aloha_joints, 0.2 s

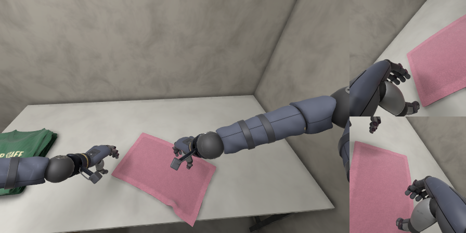R joints 93 30 -120 122 40 -54 80, 433 -34 952, -5 -3 -100, 84 54 -6, 54, tips 15 12 124, 21 81 125, 4 81 125, -12 81 122, -27 84 109. L joints 96 70 -139 123 5 -30 86, 443 270 904, 10 -4 -99, -93 35 -11, 54, tips 15 -12 124, 21 -81 125, 4 -81 125, -13 -82 121, -28 -84 110. Torso joints 781. Base. Head 0 45. Camera 131 0 1495, 71 0 -71, 0 -100 0
[1.673, 1.226, -2.431, 2.140, 0.094, -0.531, 1.508, 0.56, 0.015, -0.012, 0.124, 0.021, -0.081, 0.125, 0.004, -0.081, 0.125, -0.013, -0.082, 0.121, -0.028, -0.084, 0.110, 1.630, 0.527, -2.086, 2.129, 0.701, -0.934, 1.403, 0.56, 0.015, 0.012, 0.124, 0.021, 0.081, 0.125, 0.004, 0.081, 0.125, -0.012, 0.081, 0.122, -0.027, 0.084, 0.109, 0.781, 0.000, 0.000, 0.000, -0.001, 0.785]

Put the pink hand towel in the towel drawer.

[1.630, 1.194, -2.342, 2.217, 0.182, -0.743, 1.557, 0.56, 0.015, -0.012, 0.124, 0.021, -0.081, 0.125, 0.004, -0.082, 0.126, -0.013, -0.082, 0.121, -0.028, -0.084, 0.110, 1.651, 0.526, -2.101, 2.058, 0.745, -0.813, 1.290, 0.57, 0.015, 0.012, 0.124, 0.021, 0.082, 0.126, 0.004, 0.081, 0.125, -0.012, 0.082, 0.122, -0.027, 0.084, 0.109, 0.780, 0.000, 0.000, 0.000, -0.001, 0.785]
